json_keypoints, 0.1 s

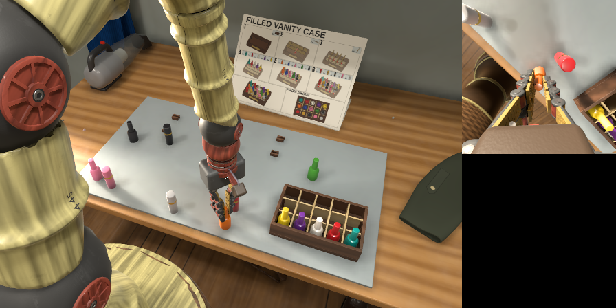R 431 12 81, 0 0 -100, 83 -56 0, 14. Base. Camera -22 -247 820, 61 32 -72, 45 -89 -1
{"arm": {"points": [430.8, 11.8, 201.2, 416.7, 21.5, 81.2, 445.2, 2.2, 81.2]}, "base": [0.0, 0.0, 0.000]}

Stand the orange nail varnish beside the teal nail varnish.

{"arm": {"points": [431.4, 11.6, 206.0, 423.1, 17.3, 86.0, 439.9, 5.9, 86.0]}, "base": [0.1, 0.0, 0.000]}
